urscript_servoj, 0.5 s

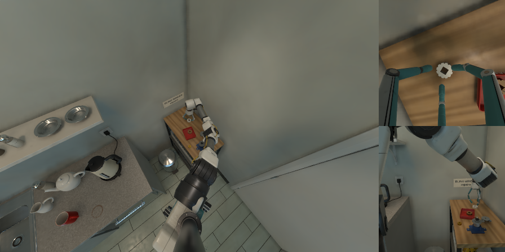R joints 14 54 16 52 -140 80 32, 441 -751 53, 10 -14 -99, -33 93 -16, 53, tips 0 -33 199, 29 16 200, -29 17 199. Torso joints 548. Base. Camera 9 -73 1198, 28 -44 -85, -85 -53 0
servoj([0.2483, 0.9347, 0.2809, 0.9093, -2.4394, 1.4034, 0.5546])
rq_move(178)
set_thumb([0.000, -0.033, 0.199])
set_index([0.029, 0.016, 0.200])
set_middle([-0.029, 0.017, 0.199])
set_torso([0.548])
set_base([0.000, 0.000, 0.0000])

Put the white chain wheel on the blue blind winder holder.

servoj([0.2539, 0.9177, 0.2710, 0.8734, -2.4473, 1.3649, 0.5425])
rq_move(170)
set_thumb([0.000, -0.036, 0.199])
set_index([0.031, 0.018, 0.199])
set_middle([-0.031, 0.018, 0.199])
